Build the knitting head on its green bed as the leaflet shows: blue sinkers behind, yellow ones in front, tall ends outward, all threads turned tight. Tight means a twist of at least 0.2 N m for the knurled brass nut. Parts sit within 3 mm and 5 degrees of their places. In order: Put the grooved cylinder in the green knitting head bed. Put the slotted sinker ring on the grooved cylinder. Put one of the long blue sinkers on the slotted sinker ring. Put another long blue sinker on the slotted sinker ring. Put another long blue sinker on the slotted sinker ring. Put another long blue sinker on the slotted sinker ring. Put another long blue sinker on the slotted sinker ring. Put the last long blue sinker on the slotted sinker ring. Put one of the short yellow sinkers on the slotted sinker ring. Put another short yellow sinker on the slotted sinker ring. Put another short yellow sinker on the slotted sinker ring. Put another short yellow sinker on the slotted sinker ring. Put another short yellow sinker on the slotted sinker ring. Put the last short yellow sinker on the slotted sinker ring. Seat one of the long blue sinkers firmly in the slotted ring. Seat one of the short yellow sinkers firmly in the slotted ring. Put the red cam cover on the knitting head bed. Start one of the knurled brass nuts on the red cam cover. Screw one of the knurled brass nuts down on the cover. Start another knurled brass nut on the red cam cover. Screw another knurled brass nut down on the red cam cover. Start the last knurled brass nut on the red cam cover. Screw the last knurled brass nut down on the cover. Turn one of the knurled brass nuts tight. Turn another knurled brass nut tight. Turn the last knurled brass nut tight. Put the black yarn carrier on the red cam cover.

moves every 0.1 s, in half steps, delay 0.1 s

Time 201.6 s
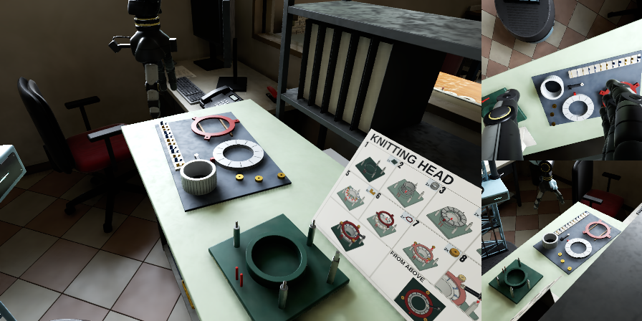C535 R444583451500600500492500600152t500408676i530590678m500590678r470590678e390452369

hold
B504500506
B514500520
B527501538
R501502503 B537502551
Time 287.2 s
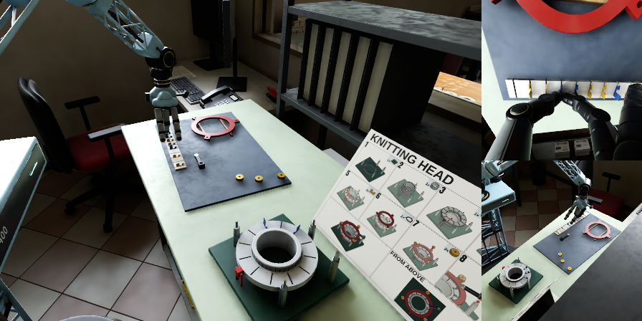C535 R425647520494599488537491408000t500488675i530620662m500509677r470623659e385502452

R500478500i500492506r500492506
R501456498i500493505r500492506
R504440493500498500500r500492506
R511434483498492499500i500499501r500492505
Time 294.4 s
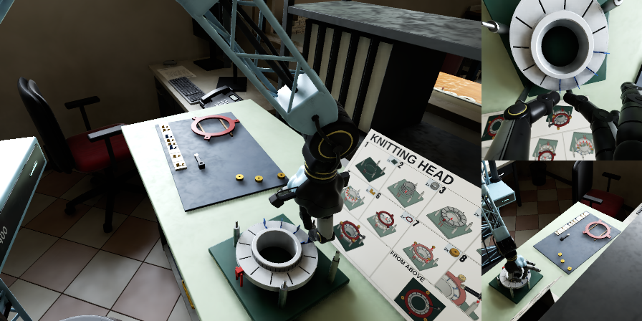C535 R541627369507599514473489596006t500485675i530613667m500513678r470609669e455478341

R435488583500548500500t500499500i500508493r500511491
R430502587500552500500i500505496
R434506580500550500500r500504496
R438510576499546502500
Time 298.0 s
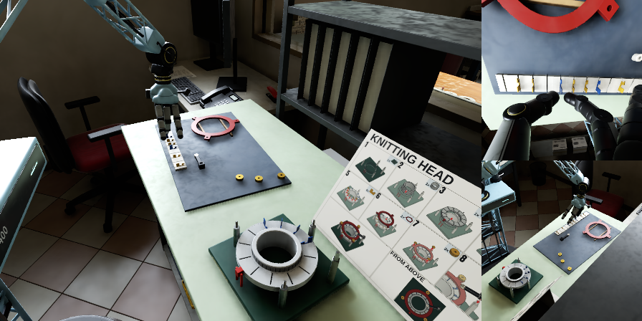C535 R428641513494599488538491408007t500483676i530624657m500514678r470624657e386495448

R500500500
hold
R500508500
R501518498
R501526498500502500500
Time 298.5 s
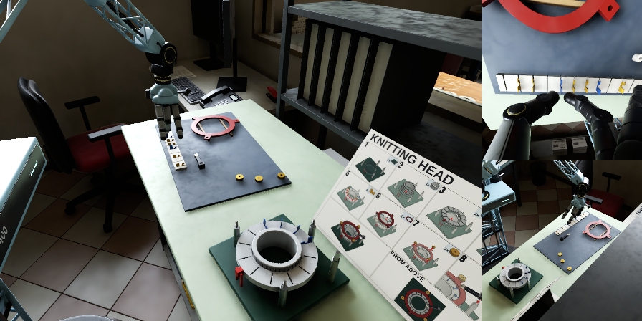C535 R428642513494599488538491408007t500483676i530624657m500514678r470624657e387495448

R500526500
R500518500501500498500
hold
hold
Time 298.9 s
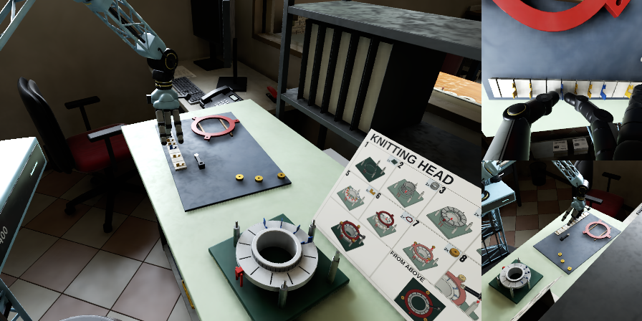C535 R428647513494599488537491408007t500483676i530624657m500514678r470624657e387498450

Rm500499500
Rt500504500m500496500
Rt500505500m500495500
Rm500495500
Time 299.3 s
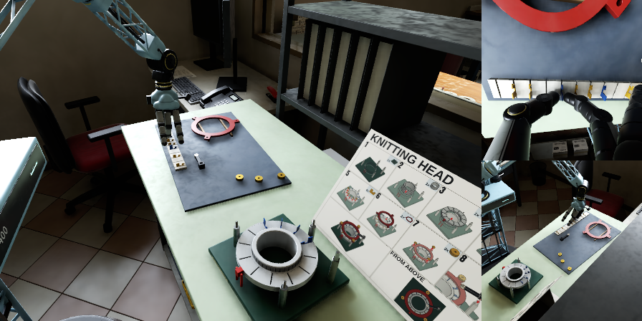C535 R428647513495599488538491408004t500485676i530624657m500512678r470624657e387498450

Rt500505500m500495500
R498486499t500502499m500496498r500500501
R498466499t500505497i500498502m500490495r500497503
R502446496t500509495i500493506m500484492r500493506
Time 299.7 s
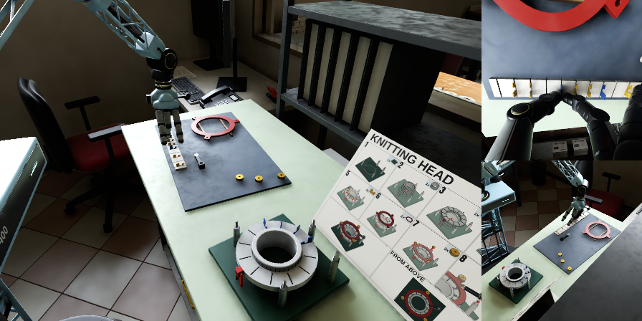C535 R428645513494599488538491408000t500488676i530624657m500509678r470625657e387498449

R507436490500496500500t500510495i500491508m500484492r500493506
R525440466497484501500t500510495i500491507m500484492r500492506
R550448434498468499500t500510496i500491506r500492506
R572464405500456500500i500493505r500492506
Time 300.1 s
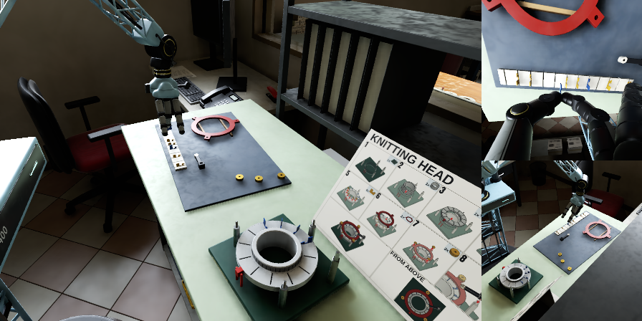C535 R431634508496599487544491411000t500489675i530613666m500508677r470616664e386490444

R580476391500450500500r500492505
R581486387497448501500i500501499r500492505
R581490387497448501500r500492505
R581490387498448499500r500492505
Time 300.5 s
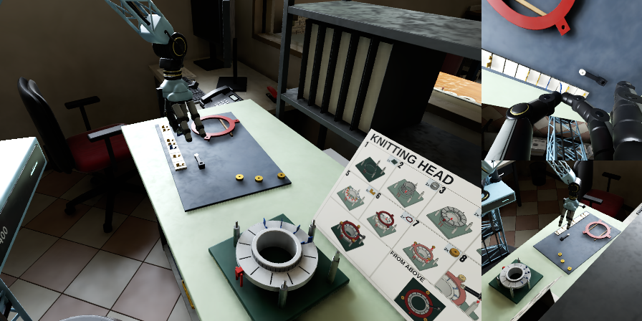C535 R447629487500599487573491432000t500489675i530605672m500508677r470607670e395479432

R584488386498448499500r500492505
R582486387498448499500
R581488387498448499500e552468428
R582488387498448499500
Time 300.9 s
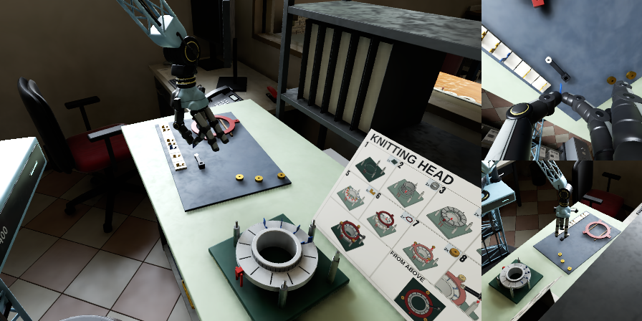C535 R464627464505599487593490463000t500489675i530603673m500508677r470599675e405472420

R582488387500448500500
R581488389500450500500
R580488391498452499500
R578490394498452499500
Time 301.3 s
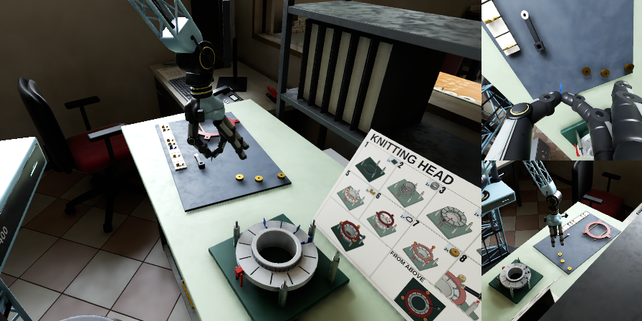C535 R481624441510599490600490499000t500489675i530603674m500508677r470598676e416466404

R574490401500454500500
R569490406500456500500
R566492408501460498500
R564492412501460498500e533494434
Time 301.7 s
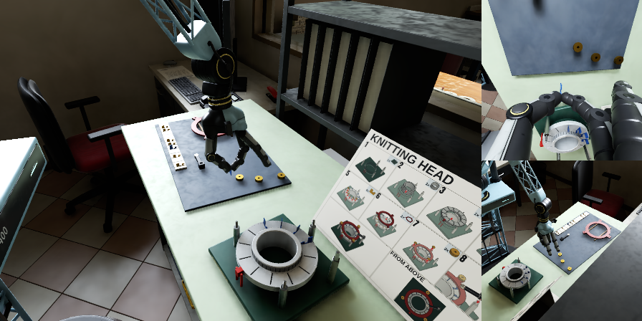C535 R496623421513599494594490531000t500489675i530603674m500508677r470598676e424464389

R563490413500460500500e524496447
R564490412500460500500e520498459
R563492413501460498500e520502463
R565492413499460497500e523504462
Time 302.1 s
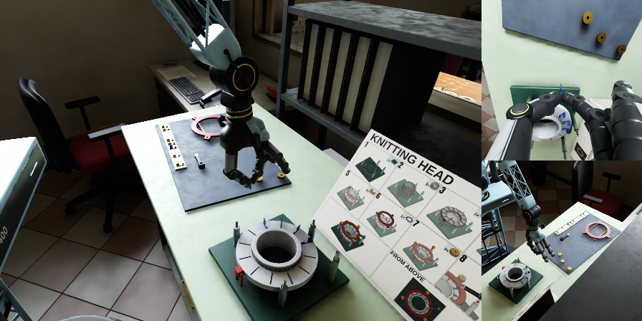C535 R509621403514599498582490557000t500489675i530603674m500508677r470598676e430463377

R565492413498460499500e524508463
R563490413500460500500e524510463
R562490415500462500500e527510462
R562492415501462498500e530512453
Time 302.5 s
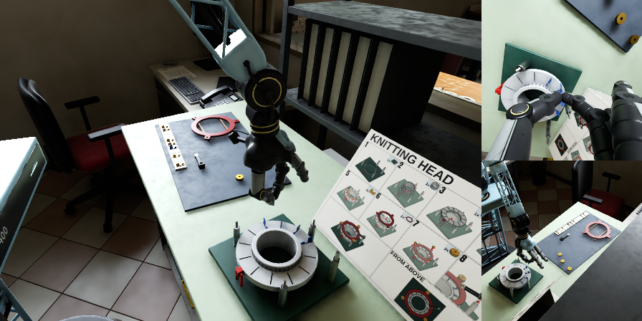C535 R522619385514599502562489577000t500489675i530603674m500508677r470598676e435464369

R562494415501460498500e536516438
R563496413501460498500e538520425
R562500415500462500500
R555528428500466500500
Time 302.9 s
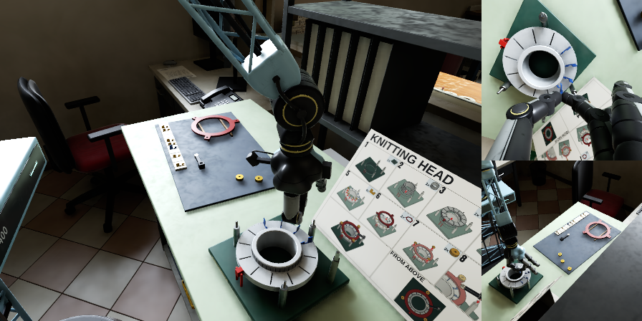C535 R535618368514599506538489592000t500489675i530603674m500508677r470598676e442467357

R544554444500474500500
R524562468501486498500
R508550489499494497500
R498526499
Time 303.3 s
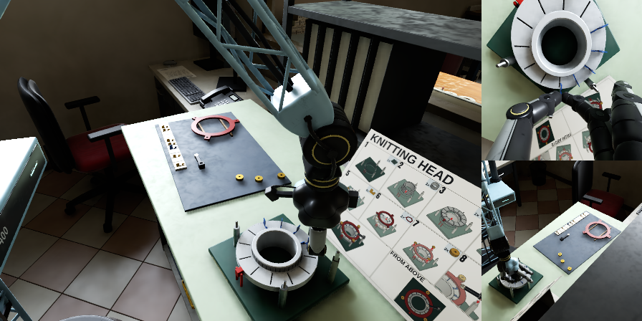C535 R542628358512599509524489596000t500489675i530603674m500508677r470598676e452475346

R499510502
hold
hold
hold
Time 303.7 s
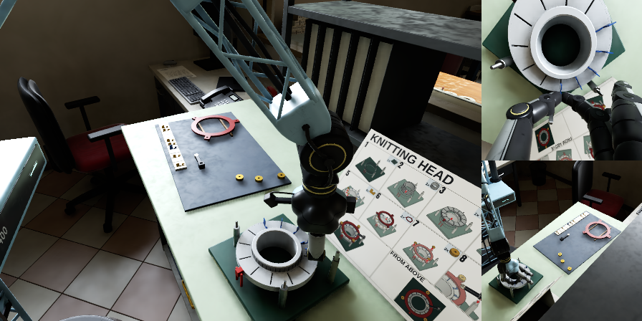C535 R542630358513599508523489597000t500489675i530603674m500508677r470598676e454477346

hold
R499500502
hold
hold
hold
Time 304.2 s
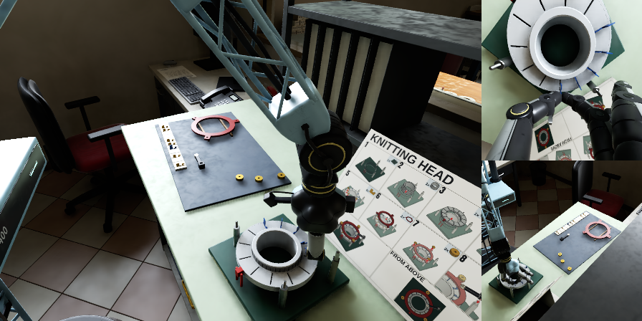C535 R542630358513599508523489597000t500489675i530603674m500508677r470598676e454477346

hold
R500504500502500501500
R500508500
R500512500
R500510500
R498506499
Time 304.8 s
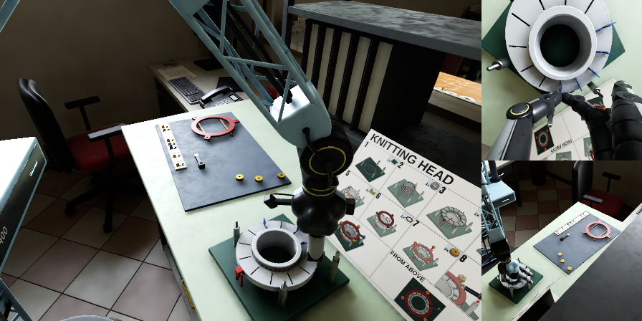C535 R542632358512599509523489597000t500489675i530603674m500508677r470598676e455478346

R498504499
R500506500
R500510500
R500512500
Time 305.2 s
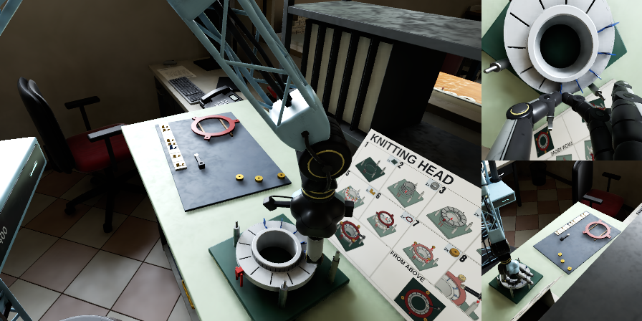C535 R542633358512599509523489597000t500489675i530603674m500508677r470598676e456479345

R500510500
R500506500
hold
hold
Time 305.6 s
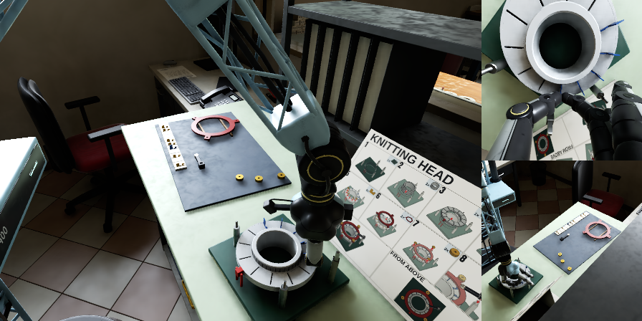C535 R542635358512599509523489597000t500489675i530603674m500508677r470598676e456480345

Rm500485493r500501499
Rt500505498i500503499m500493497
Rt500499500i500501500m500499500r500500501
Rm500501500r500500501
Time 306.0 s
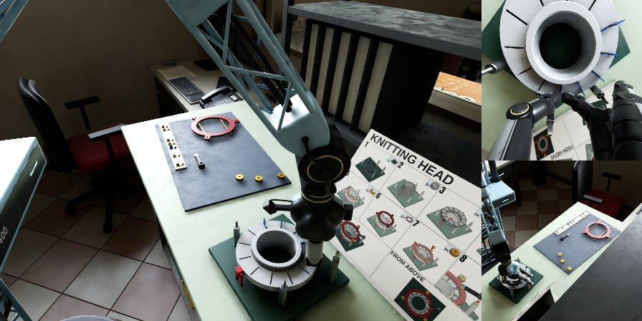C535 R542635358512599509523488597000t500488675i530604673m500508678r470598675e456480345

Rt500499500r500499501
Rt500499500m500501500
Rt500498500i500503498m500502500r500499500
Rt500496500i500505497m500504499r500508495
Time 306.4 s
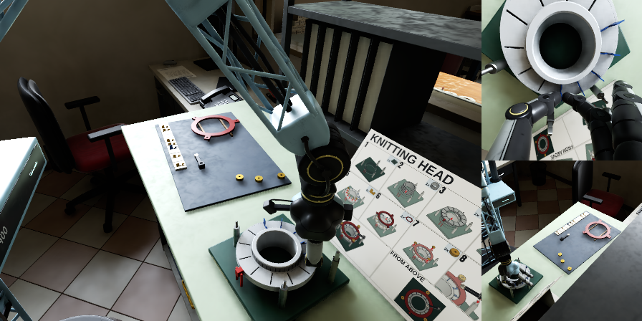C535 R542635358512599509523488597000t500487675i530602674m500510678r470594678e456480345

Rt500496500
Rt500496500m500502500r500510494
hold
R500486500
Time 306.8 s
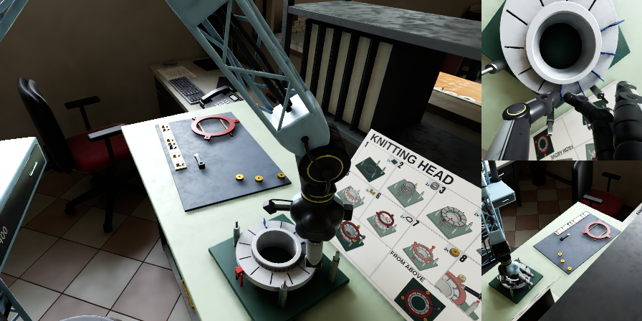C535 R542635358512599509523489597007t500484675i530606671m500514677r470596677e456480345

R500466500
R493454510500506500500t500500501i500506496r500510494
R480458524500512500500t500501501i500508494r500516490
R463474548499524502500i500513490m500501500r500523484
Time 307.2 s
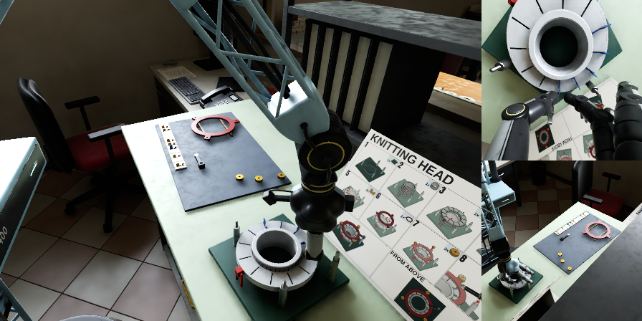C535 R541629359513599509526488596008t500482675i530609670m500514678r470598676e453477346

R448490567499534502500r500521485
R437502579497542501500r500514490
R436504581498544499500i500505496e464478578
R436504581500544500500i500505496r500505496e466482563
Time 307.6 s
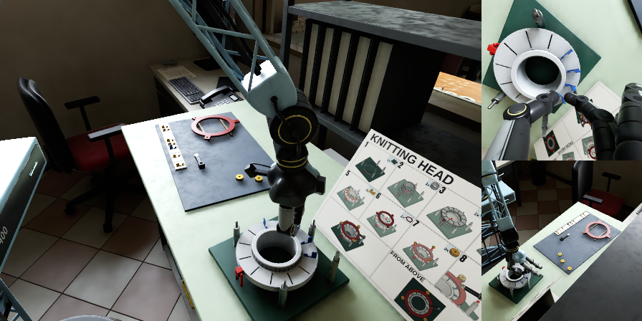C535 R530627373514599505549489587008t500483676i530617664m500514678r470617663e446471358

R437504579499544502500i500505496r500506495e468486551
R436506581499542502500i500505496r500505495e471490550
R436504584499542502500i500505496e470490552
R436504581500544500500r500503497e471492550
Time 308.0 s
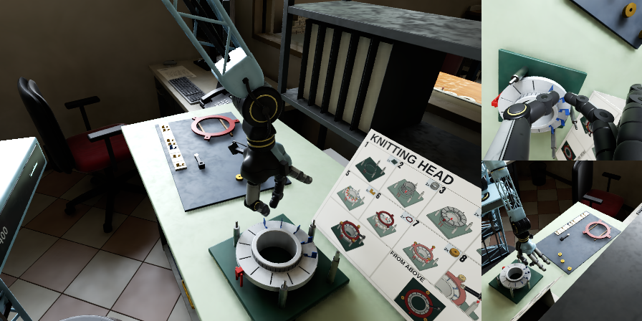C535 R517628389515599500573489568008t500483676i530621660m500514678r470622660e439467370

R436506581500544500500r500505496e472494548
R436506581499544502500e475496546
R437504582499544502500r500504496e476498544
R435504583500544500500r500501499e474500547
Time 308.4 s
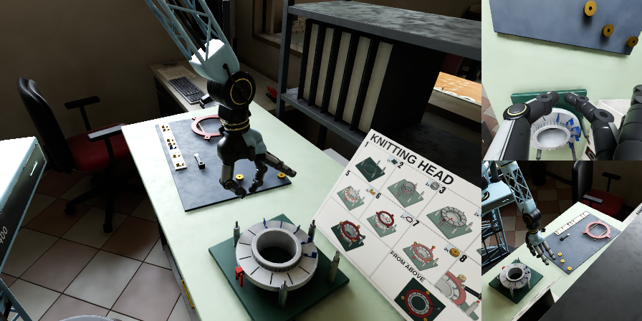C535 R504629406514599495590490542008t500483676i530624657m500514678r470624657e433466380

R434506585500544500500e468502560
R433506586500546500500
R432506588499548502500
R428506591499548502500
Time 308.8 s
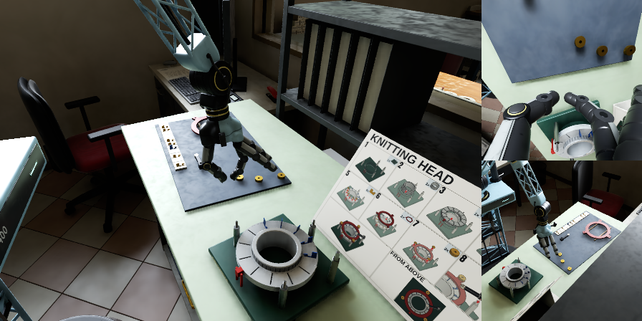C535 R491630423512599491599489511008t500483676i530625657m500514678r470625657e427466392

R424506595502550501500
R422506601502554501500
R418506606500556500500
R416506609499558502500
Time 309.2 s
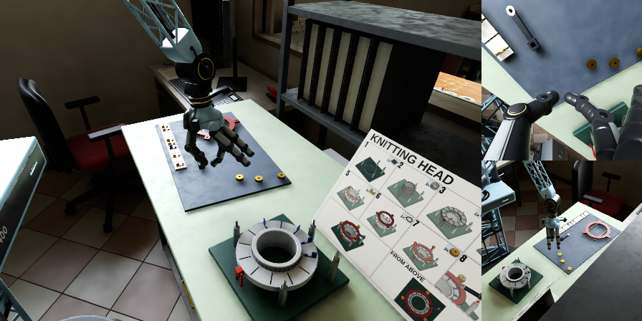C535 R475631443507599488596490474008t500483676i530625657m500515678r470625657e417469407

R414506608499558502500
R417506607502558501500
R415508606502558501500
R414506608502558501500
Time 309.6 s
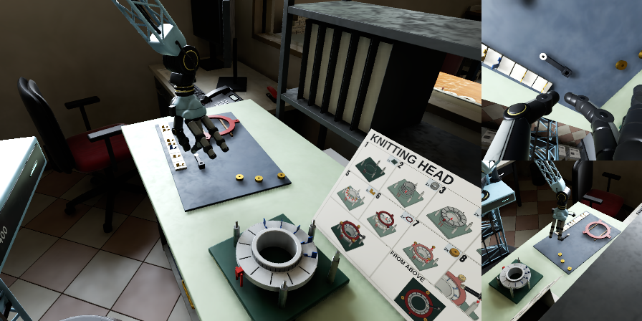C535 R458632465501599486577490437008t500483676i530625657m500515678r470625657e405474422

R414506608500558500500
R423514597500552500500
R435526583502544501500
R456536556502530501500
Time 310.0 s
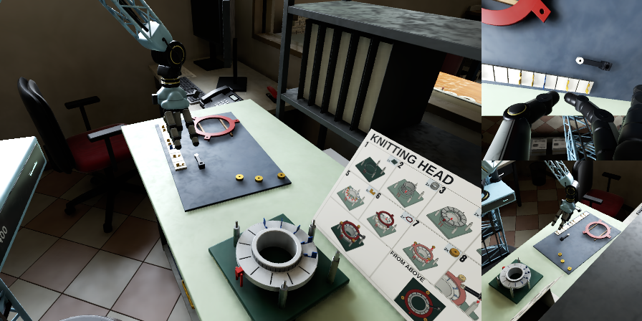C535 R441635486496599486547490412008t500483676i530625657m500515678r470625657e393480434

R480538528502516501500
R494530506
R501516498
hold
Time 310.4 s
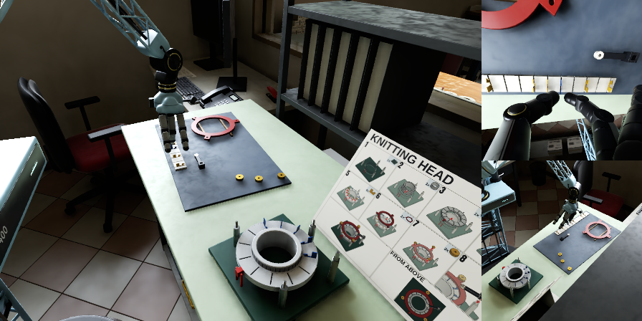C535 R436642492494599487537491408008t500483676i530625657m500514678r470625657e391486440

hold
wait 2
R501498498
hold
R502500496
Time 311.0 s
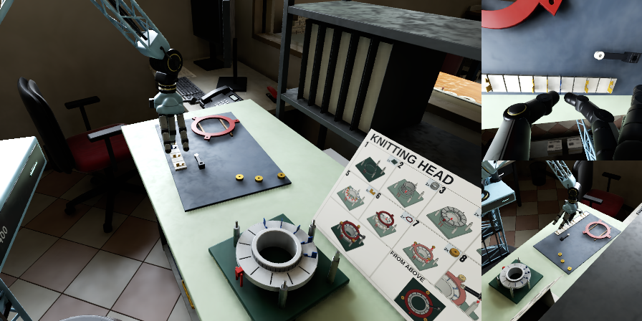C535 R436641492494599488537491408008t500483676i530625657m500514678r470625657e391486440

R501500498
hold
hold
R500506500
R498518499
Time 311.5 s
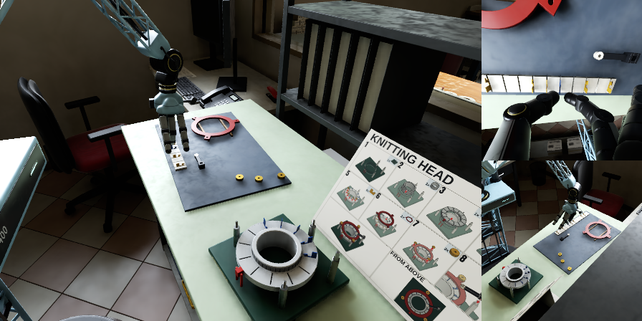C535 R437641492494599488537491408008t500483676i530625657m500514678r470625657e392486440

R498526499
R498526499
R500518500
hold
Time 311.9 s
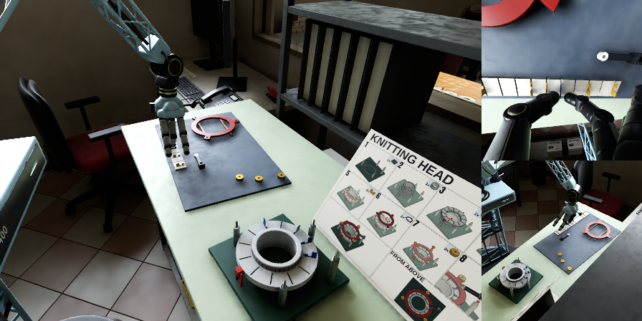C535 R436646492494599488537491408008t500483676i530625657m500514678r470625657e392489442

hold
hold
hold
Rt500502500m500499500
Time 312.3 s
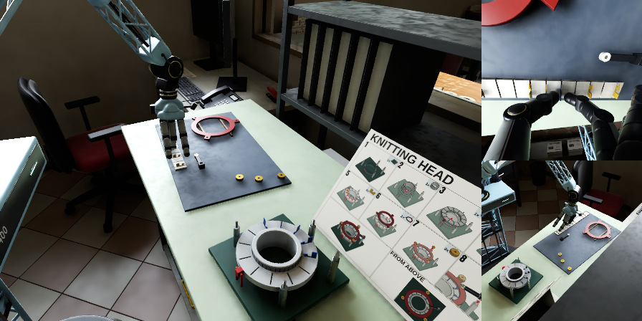C535 R436647492494599488537491408008t500483676i530625657m500514678r470625657e393490442

Rt500505500m500496500
Rt500505500
Rt500505500m500496500
R500498500t500505500m500495500
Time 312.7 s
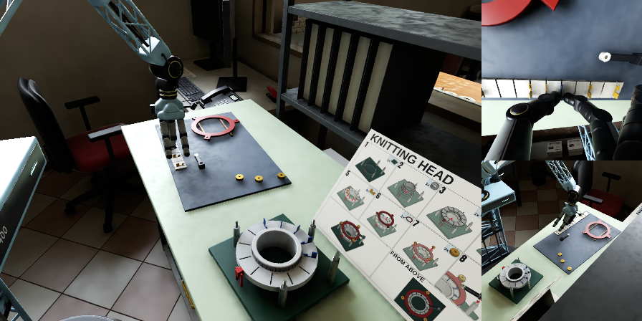C535 R436647492494599488537491408001t500487676i530625657m500511678r470625657e393490442

R500480500t500501500m500499500
R501460498t500504498i500498502m500494497r500498502
R503442495500498500500t500508496i500494505m500487494r500494505
R508436486500496500500t500511494i500493506m500483491r500493506
